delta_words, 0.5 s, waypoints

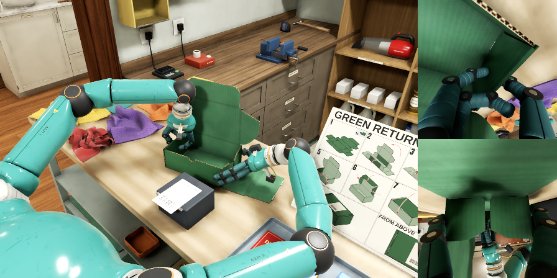R 57 656 841, -74 53 42, -49 1 -87, 126, tips 0 -80 143, 12 79 144, -12 81 143. L -113 644 946, -13 96 25, -99 -15 5, 0, tips 0 19 141, 12 -6 143, -12 23 92. Base. Camera 1555, -1 55 83, 100 2 0

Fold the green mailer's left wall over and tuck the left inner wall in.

R down 2 away 2 tipaway 0 close 1t500504502i500496502m500497501 L down 23 near 1 tipnear 1t500494498i500505498m500494513 B500500500
